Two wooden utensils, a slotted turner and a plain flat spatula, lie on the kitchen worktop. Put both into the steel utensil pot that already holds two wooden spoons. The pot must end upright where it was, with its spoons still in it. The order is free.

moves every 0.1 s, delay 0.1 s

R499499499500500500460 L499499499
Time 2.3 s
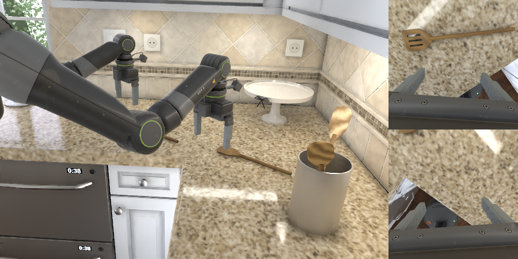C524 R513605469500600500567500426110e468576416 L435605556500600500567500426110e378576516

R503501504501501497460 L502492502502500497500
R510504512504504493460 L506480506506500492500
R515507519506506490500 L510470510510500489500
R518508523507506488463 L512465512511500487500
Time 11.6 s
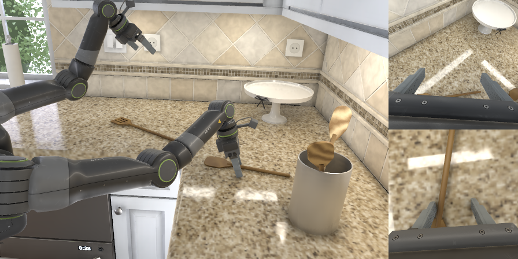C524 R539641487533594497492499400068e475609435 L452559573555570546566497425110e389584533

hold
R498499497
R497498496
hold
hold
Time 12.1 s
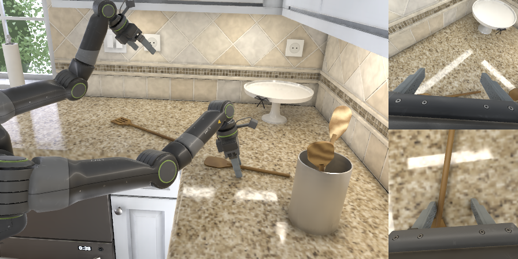C524 R539640487533594497492500400068e475610435 L452559572555570546566497425110e389584533

hold
R498500498501500500460
R498501498501500500460
R499501498500500500460
hold
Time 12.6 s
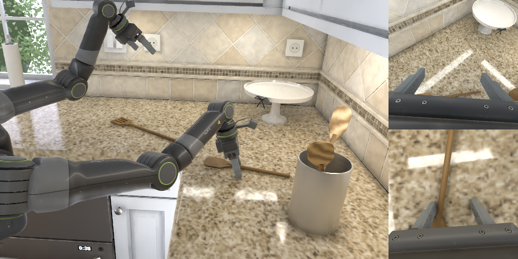C524 R539641487533594498492500400068e475611434 L452559572555570546566497425110e389584533

hold
R498499498500500500460
R498499498500500500462
hold
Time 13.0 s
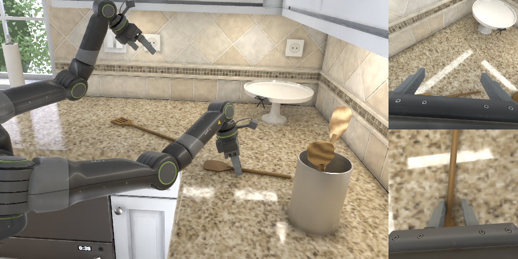C524 R539641487533594497492500400017e475611434 L452559572555570546566497425110e389584533

hold
hold
R498488499
R499476498
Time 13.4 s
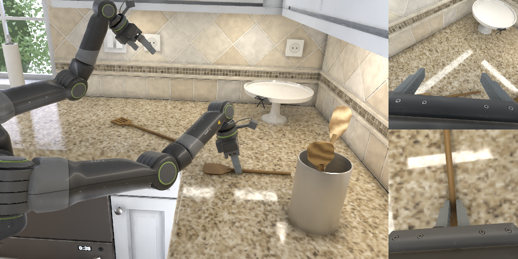C524 R539641487533595497492500400011e475610435 L452559572555570546566497425110e389584533

R501466493496497500500
R502464487491493500500
R504467483488490499500
R506473481487489499500
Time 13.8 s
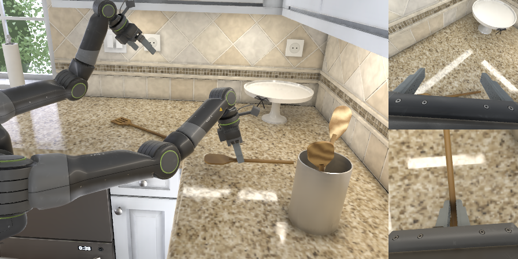C524 R541625483534594490501489401011e477599436 L452559572555570546566497425110e389584533

R506476480486488499500
R506477479486488499500
R506478479485489499500
R507478480485489499500
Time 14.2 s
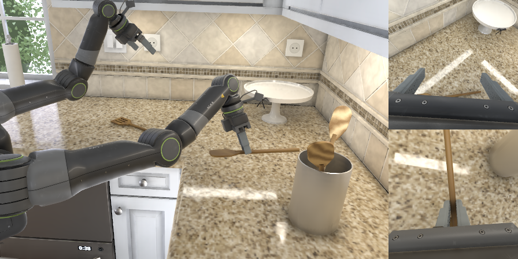C524 R544616476537590478517470406011e477592436 L452559572554570546566497425110e389584533

R507479480485488500500
R507479480486488500500
R507478480486489500500
R507478480485489500500
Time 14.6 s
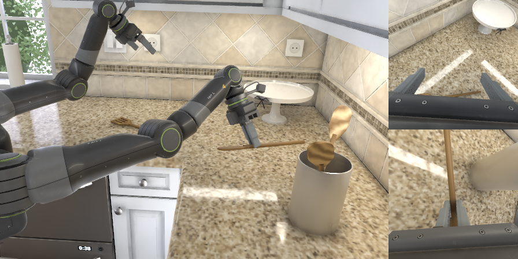C524 R548607468543584466532451419011e478587436 L452559572555570546566497425110e389584533

R507478481485489500500
R506478481485489500500
R506477481485489501500
R506478482485489501500
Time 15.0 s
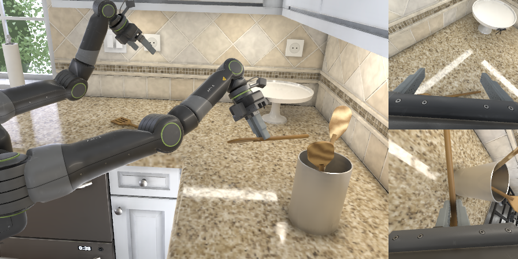C524 R552598461549575455545434439011e478584435 L452559572555570546566497425110e389584533

R506478482485490501500
R505478482484490501500
R505476482484490502500
R504476482484490502500
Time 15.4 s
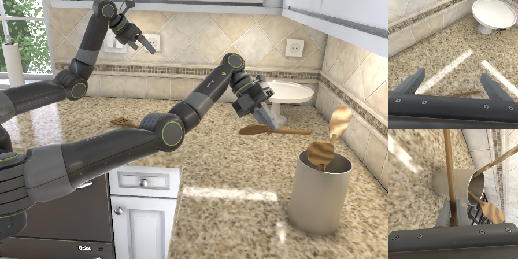C524 R556588454556564447554424464011e479583434 L452559572554570546566497425110e389584533

R503476483484491502500
R503477484484491503500
R503476484484491503500
R502477484484491503500
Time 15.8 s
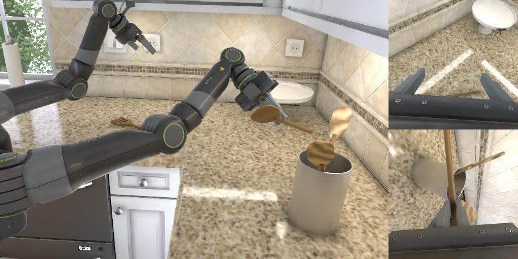C524 R559576446562552441561421495011e481584432 L452559572555570546566497425110e389584533

R501477484484491503500
R501477484484491503500
R501478484484491503500
R500478485484491503500
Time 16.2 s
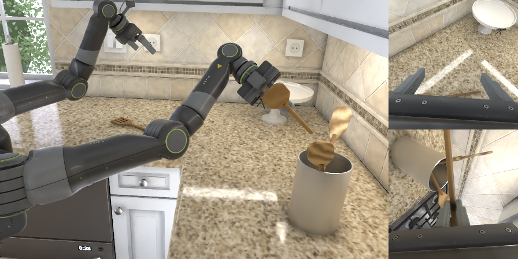C524 R560568441567542439564425519011e483588430 L452559572554570546566497425110e389584533

R500479486484491504500
R500480486484492504500
R500481487484492503500
R499483487484492504500
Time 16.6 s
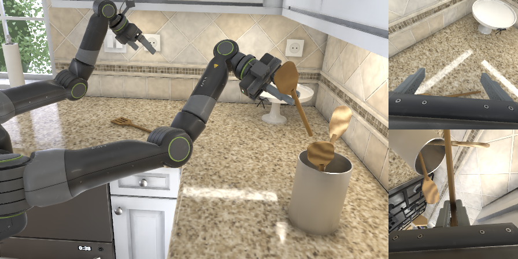C524 R561559435574531440563437545011e485591427 L452559572554570546566497425110e389584533

R499485487484492504500
R499485487484492504500
R499487488484492505500
R498489489484492505500
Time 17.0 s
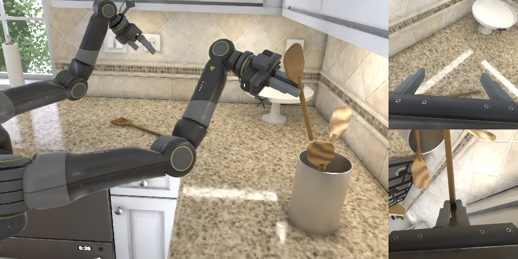C524 R561552430579521443560455566011e487595423 L452559572554570546566497425110e389584533

R499492489484492504500
R499493490484493504500
R499496492487494504500
R498497494491496503500
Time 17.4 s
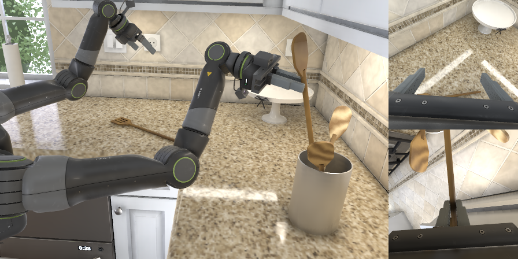C524 R561549426584514448553476581011e489600418 L452559572554570546566497425110e389584533

R498499497495498502500
R498499499
hold
hold
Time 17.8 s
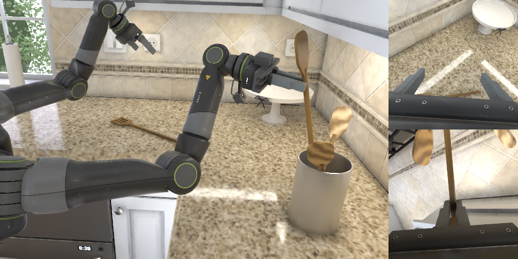C524 R561549425586513450552483584011e489601417 L452559572554570546566497425110e389584533

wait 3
R498498500
hold
R499499500
hold
hold
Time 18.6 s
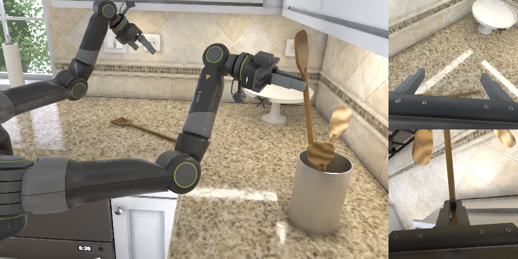C524 R561549425586513450552483584011e489601417 L452559572554570546566497425110e389584533

R501509500500499501500
R505519501500499503500
R510529501500499505500
R512535502501499507500
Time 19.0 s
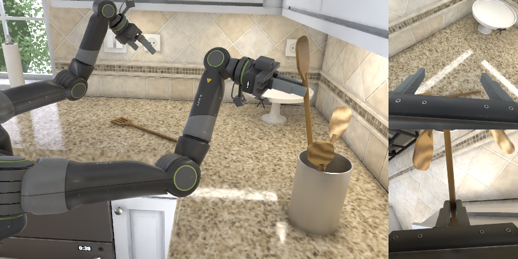C524 R563555426586515451551485584011e489605416 L452559572554570546566497425110e389584533

R512537502501499509500
R512537503501499509500
R512537503500499509500
R512537503500499509500
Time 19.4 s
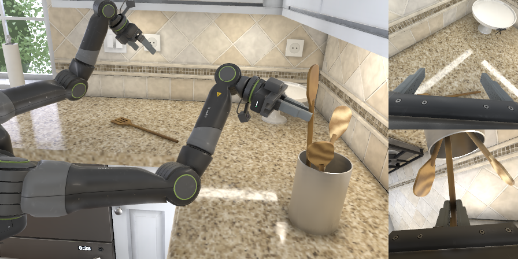C524 R569572427584527452552491585011e489609414 L452559572554570546566497425110e389584533

R512537503501500509500
R511536503501500508500
R509531502501499507500
R507524502500499506500
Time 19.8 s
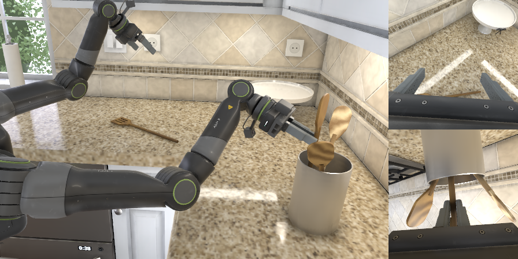C524 R575588429580538452552497585011e489611413 L452559572554570546566497425110e389584533

R504516501500500504500
R502510501500500502500
R500505500
hold
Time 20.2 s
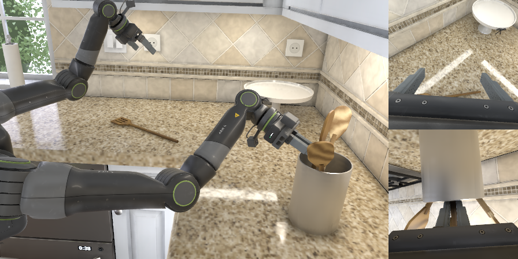C524 R578596429577542453552500585011e489611413 L452559572554570546566497425110e389584533

R498498499501500500500
R498498499
R498498499500500500500
R498499499500500500539
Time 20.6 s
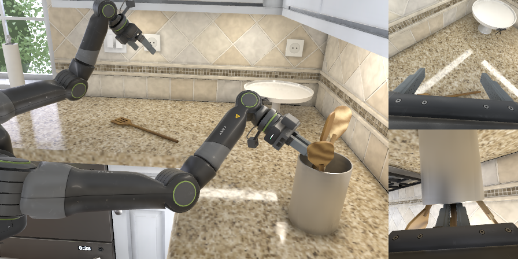C524 R578596429577542453552500585011e489611413 L452559572554570546566497425110e389584533

hold
hold
hold
hold
hold
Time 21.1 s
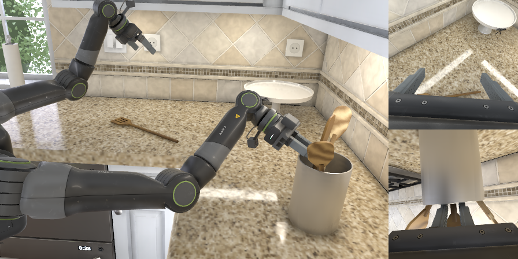C524 R578596429577542453552500585035e489611413 L452559572554570546566497425110e389584533

hold
hold
R497498501
R490493505
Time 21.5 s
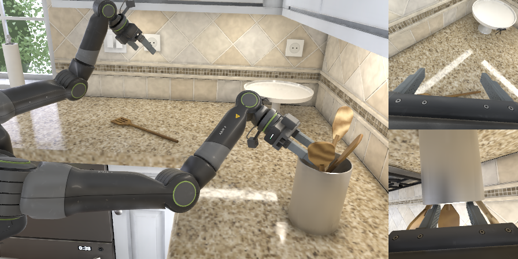C524 R578596429577542453552500585050e489611413 L452559572554570546566497425110e389584533

R480488511
R467488519
R457490525
R455497529
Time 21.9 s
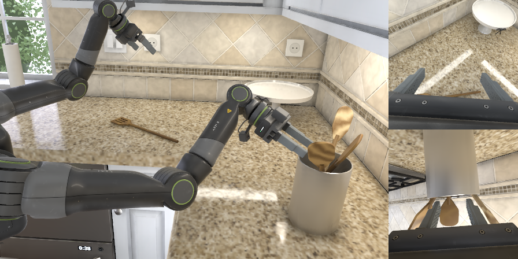C524 R567592436578542453552499585050e485614420 L452559572554570546566497425110e389584533

R458504533501500501500
R467510540506500503500
R476513547511500503500
R481514551513501504500
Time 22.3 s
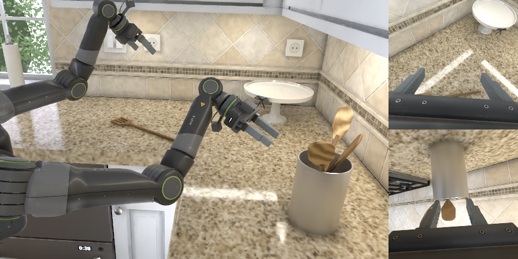C524 R551594452577547456552495586050e476615431 L452559572554570546566497425110e389584533

R481516551514501506500
R478516550515500507500
R476516549516501508500
R473514547516502509500
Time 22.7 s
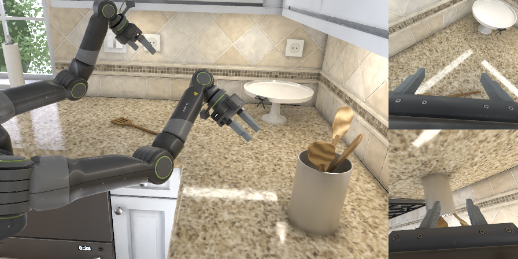C524 R542602475571562467554482582050e469605442 L452559573554570546566497425110e389584533

R470513544516502510500
R467512541516502510500
R465511538516503511500
R462510536516503512500
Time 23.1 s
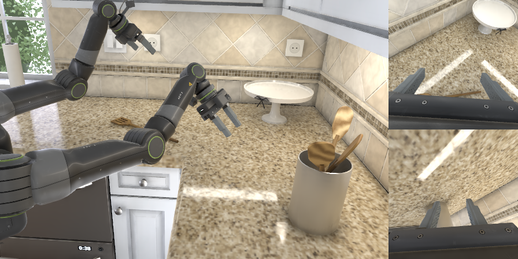C524 R529607495559578481561472575050e463597448 L451559573554570546566497425110e389584533

R461509533515504512500
R461508532514504512500
R460507531514504513500
R459506530514504513500
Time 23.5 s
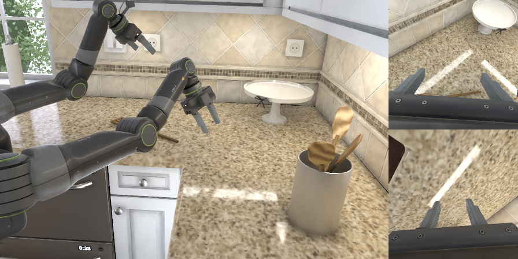C524 R512612510543590496571469564050e458592452 L451559573555570546566497425110e389584533

R458505530514504513500
R458505529514504513500
R458505529514504513500
R458504529514504514500
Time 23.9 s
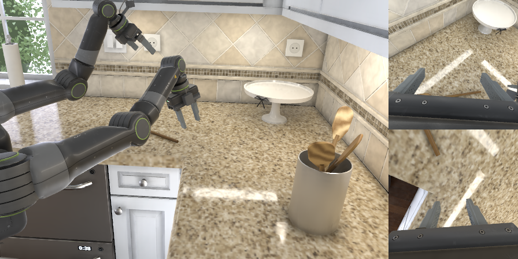C524 R491615526523596515581473551050e453591455 L451559573555570546566497425110e389584533

R458503528513504514500
R458503528513504513500
R458502528513504513500
R457502527513504514500
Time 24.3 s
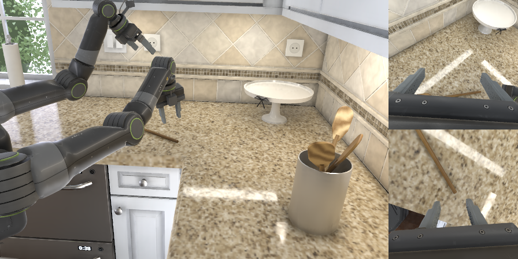C524 R475616538506595530588480542050e448593458 L451559573555570546566497425110e389584533

R458501527513504514500
R459501527513504514500
R460500525512504514500
R468499519510504511500
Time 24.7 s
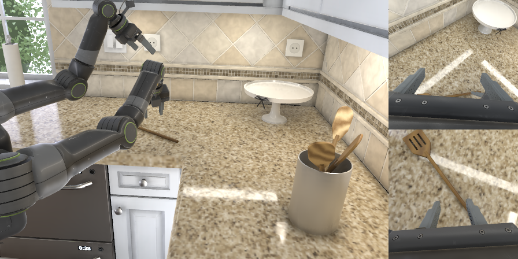C524 R456617551489587548594493534050e443598459 L451559573555570546566497425110e389584533

R477499513507503508500
R488499505504501504500
R496499500
hold
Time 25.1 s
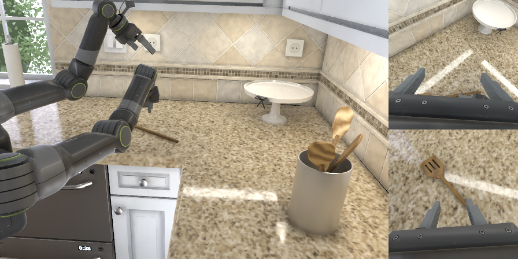C524 R448617557483582555595500530050e441600460 L451559573555570546566497425110e389584533

hold
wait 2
R500500496
R501500495
hold
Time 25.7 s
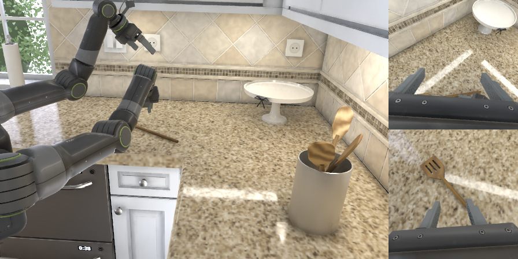C524 R448617556483582555595500530050e441600460 L451559573555570546566497425110e389584533

hold
hold
R500511507504501501500
R501524517508503502500
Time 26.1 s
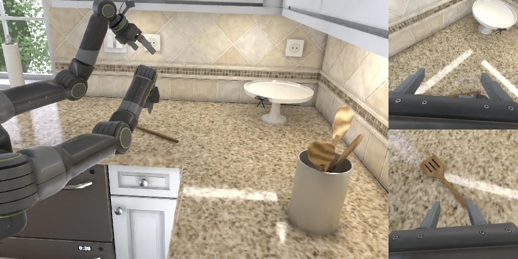C524 R449617557483581556595499530050e441601460 L451559573555570546566497425110e389584533

R501532520510505503500
R501533518512505503500
R500531513510504502500
R499528507505502501500
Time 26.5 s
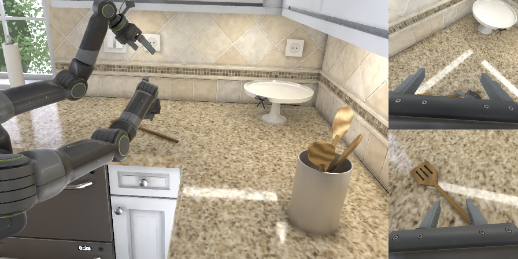C524 R449632566483571568597500524050e439610459 L451559573555570546566497425110e389584533

R498520502502501500500
R498512498501500500500
R495505492500497500500
R491501486499494500500
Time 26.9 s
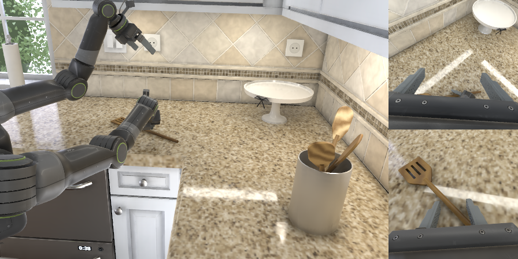C524 R449640568483569570597500524050e438613458 L451559573555570546566497425110e389584533

R484499477498489500500
R478499469497485499500
R476499466497484498500
R477500468497484499500
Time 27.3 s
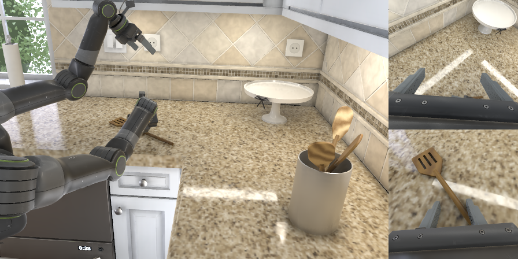C524 R442640557472572564592500540050e435624455 L452559573555570546566497425110e389584533

R481500474497486499500
R485500482497490499500
R491500498496497498500
R497499515495504498500
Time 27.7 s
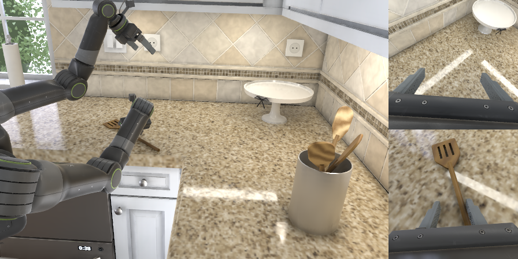C524 R435640549464575555584500555050e433626454 L451559573555570546566497425110e389584533

R499499522495507497500
R500499521495507497500
R500499517496506498500
R501499511498504498500
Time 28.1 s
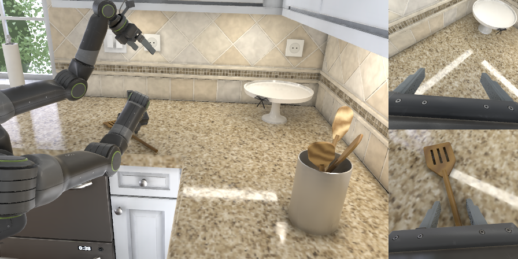C524 R434640558472580552588501547050e433611460 L451559573555570546566497425110e389584533

R501498504499502499500
hold
hold
hold
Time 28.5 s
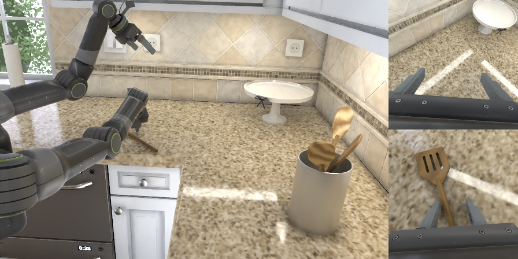C524 R434640561474582551589500545050e433606461 L451559573555570546566497425110e389584532

hold
hold
R499499496
hold
hold
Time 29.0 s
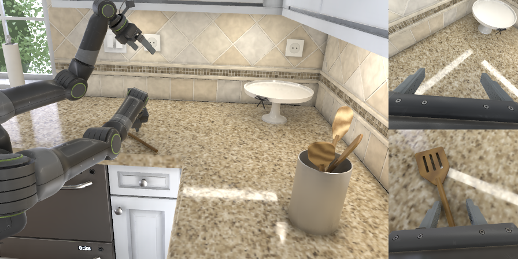C524 R434640561474582552589500545050e433606461 L451559573555570546566497425110e389584532

R494499490501492500460
R491500485501486500460
R494500488500489500460
hold
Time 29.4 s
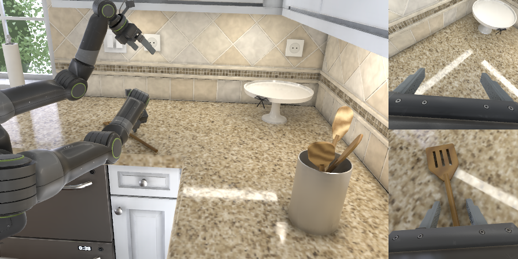C524 R432640558467581548582500557036e434608460 L451559573555570546566497425110e389584532

R499499497500500500464
hold
hold
hold
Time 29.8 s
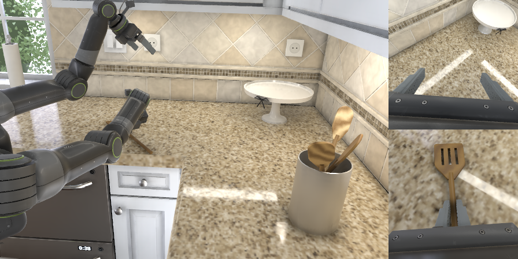C524 R432640558467581548582500557011e434608461 L451559573555570546566497425110e389584533

hold
hold
R499487497
R501474497501500499500
R513463496503503498500
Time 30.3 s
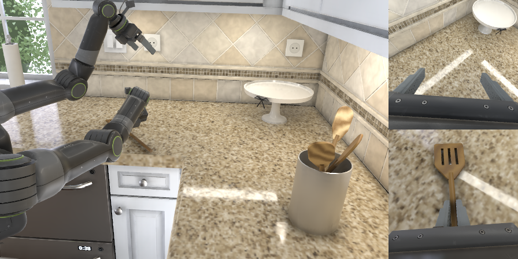C524 R432635558467581548582499557011e434606461 L451559573555570546566497425110e389584533

R526459495505508497500
R536460495508511494500
R540464494510513492500
R540467493511514492500
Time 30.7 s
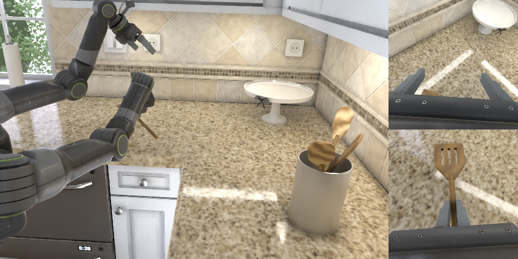C524 R449617557485576563590485540011e440607459 L452559573555570546566497425110e389584532

R537470491510514492500
R536473489510514491500
R535475488510514491500
R533476487510514491500
